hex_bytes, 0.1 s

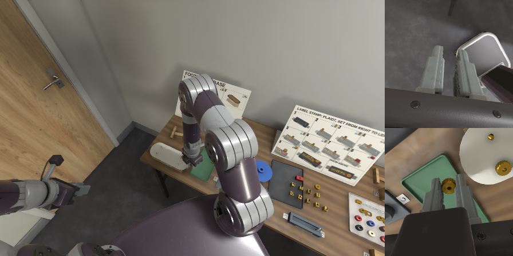R 0 802 378, 1 100 -1, -66 1 75, 19. L -376 593 190, 13 92 38, 94 1 -34, 18. Base. Head -23 53. Camera 886, 0 80 60, 100 0 0

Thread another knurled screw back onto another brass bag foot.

86D8C18028008065C6DB47FD8037FD800800800CEE800800800800800
